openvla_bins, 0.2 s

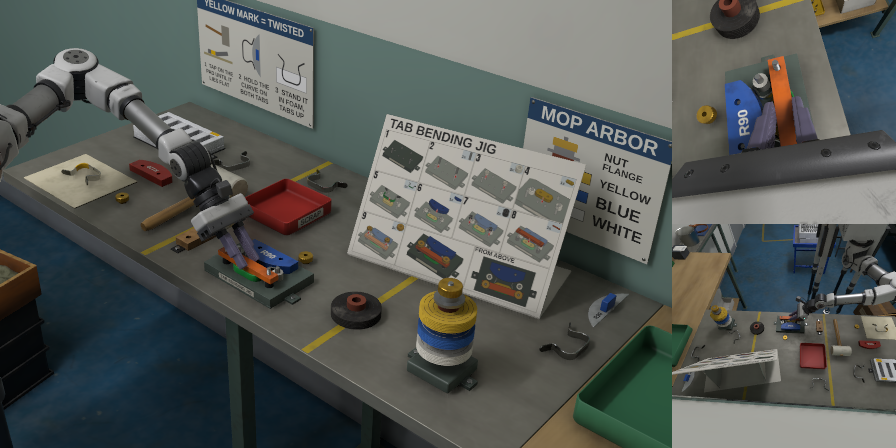R -174 69 1744, 51 86 -4, -67 37 -64, 21. Base. Camera 1816, 2 -86 -52

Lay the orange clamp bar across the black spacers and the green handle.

128 129 128 128 128 128 84 128 128 128
